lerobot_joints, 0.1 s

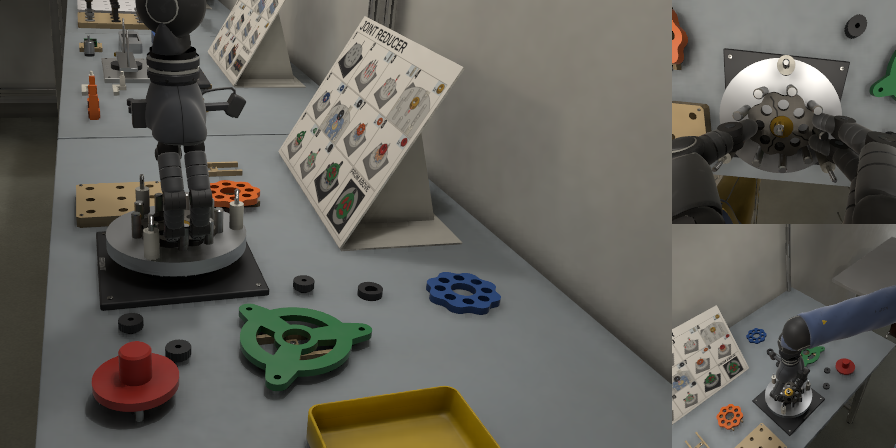R joints 2 127 6 132 -66 30 -114, 486 -487 72, 3 1 -100, -26 -96 -1, 67, tips 0 -45 170, 15 45 171, -15 44 170. Torso joints 410. Base. Camera 141 -1259 450, 56 72 -41, 81 -58 8
{"j1.pos": 1.7, "j2.pos": 127.0, "j3.pos": 5.6, "j4.pos": 132.2, "j5.pos": -66.3, "j6.pos": 30.0, "j7.pos": -114.2, "grip.pos": 44, "thumb_x.pos": 0.0, "thumb_y.pos": -45.3, "thumb_z.pos": 169.7, "index_x.pos": 15.2, "index_y.pos": 44.5, "index_z.pos": 170.8, "middle_x.pos": -15.2, "middle_y.pos": 44.1, "middle_z.pos": 169.8, "t1.pos": 410.2, "forward.pos": 0.0, "left.pos": 0.0, "turn_left.pos": 0.0}

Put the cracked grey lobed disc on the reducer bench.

{"j1.pos": 2.0, "j2.pos": 126.5, "j3.pos": 5.3, "j4.pos": 131.9, "j5.pos": -66.1, "j6.pos": 30.2, "j7.pos": -115.0, "grip.pos": 34, "thumb_x.pos": 0.0, "thumb_y.pos": -29.3, "thumb_z.pos": 167.7, "index_x.pos": 15.2, "index_y.pos": 30.6, "index_z.pos": 168.6, "middle_x.pos": -15.2, "middle_y.pos": 31.2, "middle_z.pos": 168.6, "t1.pos": 409.9, "forward.pos": 0.0, "left.pos": 0.1, "turn_left.pos": 0.0}
